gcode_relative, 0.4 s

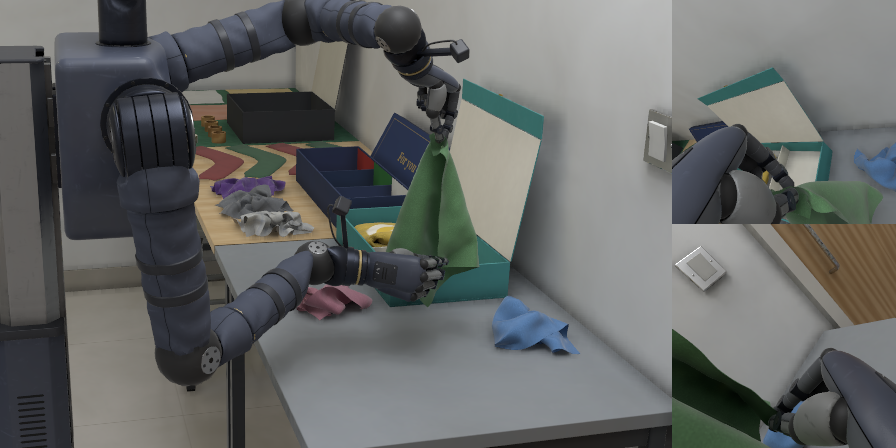R 569 -7 952, 88 45 -14, 46 -89 0, 0, tips 14 40 126, 17 50 125, 6 43 66, -10 40 59, -21 41 53. L 572 32 1167, 7 5 -100, -78 -61 -9, 0, tips 16 -42 123, 16 -54 124, 7 -45 63, -10 -43 56, -22 -42 51. Base. Camera -38 -1567 1556, 25 92 -31, 97 -25 2

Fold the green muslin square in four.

T1 G91 G1 X-7.8 Y-15.2 Z2.7
T1 M100 (middle) 0.0 1.0 -1.4
T1 M100 (ring) 0.1 0.8 -1.1
T1 M100 (little) -0.4 0.5 -1.4
T2 G91 G1 X0.0 Y0.0 Z0.0 A0.0 B0.0 C0.0 S0.3
